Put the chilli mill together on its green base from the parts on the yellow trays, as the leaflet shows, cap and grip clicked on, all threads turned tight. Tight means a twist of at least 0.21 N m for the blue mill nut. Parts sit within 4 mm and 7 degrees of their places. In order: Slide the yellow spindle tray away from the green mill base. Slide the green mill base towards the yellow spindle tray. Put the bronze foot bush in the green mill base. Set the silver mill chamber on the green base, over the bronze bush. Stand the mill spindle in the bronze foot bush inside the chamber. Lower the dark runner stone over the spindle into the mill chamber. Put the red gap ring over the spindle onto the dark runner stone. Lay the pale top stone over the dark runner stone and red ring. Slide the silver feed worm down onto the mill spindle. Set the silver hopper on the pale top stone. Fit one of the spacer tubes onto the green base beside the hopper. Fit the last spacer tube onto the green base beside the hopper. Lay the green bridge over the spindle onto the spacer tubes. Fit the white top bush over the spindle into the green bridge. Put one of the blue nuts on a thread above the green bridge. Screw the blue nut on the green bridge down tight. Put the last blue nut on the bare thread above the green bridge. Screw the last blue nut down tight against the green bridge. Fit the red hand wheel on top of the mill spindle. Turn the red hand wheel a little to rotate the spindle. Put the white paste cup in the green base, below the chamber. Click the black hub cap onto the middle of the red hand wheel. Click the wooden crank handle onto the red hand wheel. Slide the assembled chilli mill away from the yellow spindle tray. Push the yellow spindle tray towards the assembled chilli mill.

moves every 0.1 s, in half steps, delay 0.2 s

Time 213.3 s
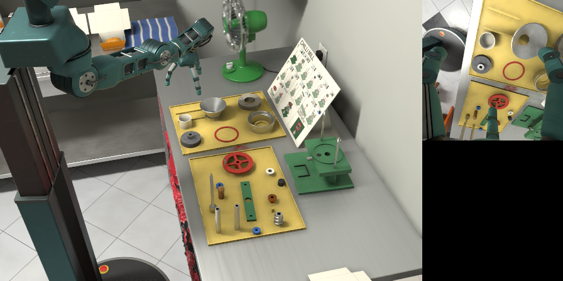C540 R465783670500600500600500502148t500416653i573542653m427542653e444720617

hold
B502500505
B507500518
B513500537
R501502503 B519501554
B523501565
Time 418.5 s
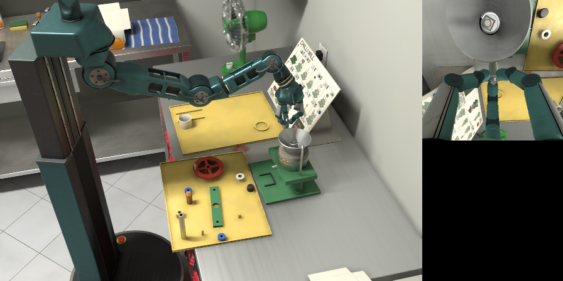C540 R557788610499600499406499533011t500487652i513507652m488507652e479749604

Rt500498500i501501500m499501500
Rt500498500i501501500m498501500
Rt500494499i505503499m495503499
Rt500493500i505503500m494503500
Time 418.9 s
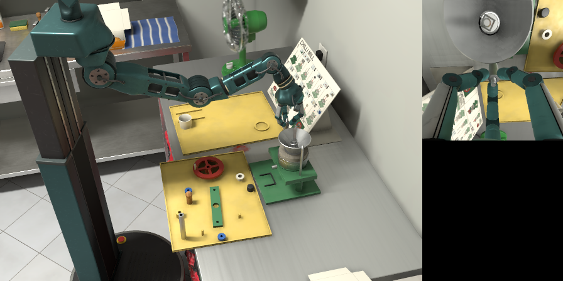C540 R557788610499600499406500533016t500484652i515509653m486508652e479749604

hold
hold
hold
hold
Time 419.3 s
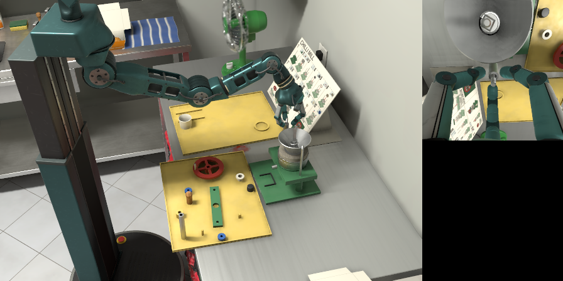C540 R557788610499600499406500533029t500477652i520511653m480511652e479749604

hold
R499478498
R494456495t500497500i502501500m498501500
R475446474500502500500
R452456452500506500500t500498500m498501500
R431480434500510500500
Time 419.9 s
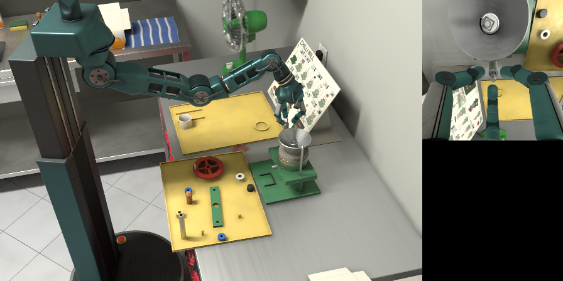C540 R557783609500600499406500533031t500476652i521512653m480512652e479749603

R422500426499512503500
R418512425499512503500
R418514427501514502500
R415516430501514502500
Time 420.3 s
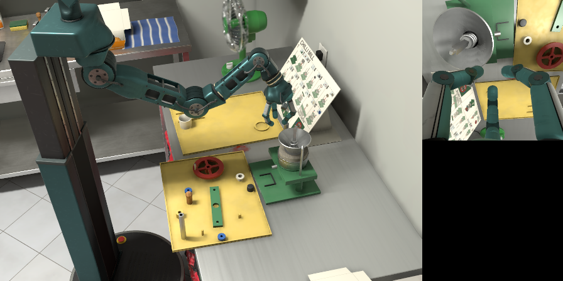C540 R543779596500600499408501539034t500475652i522513653m478513652e473762596

R414514433499514503500
R412514433498514501500
R410516434499516498500
R409518436500516494500
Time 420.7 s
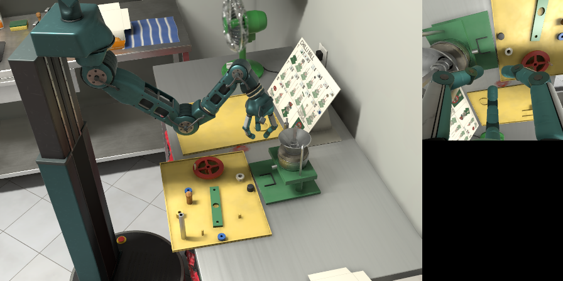C540 R526781582501600499412501548034t500475652i522513653m478513652e464774589

R408518439499518490500
R406520439496518489500
R406520439496520489500
R408522441498520492500
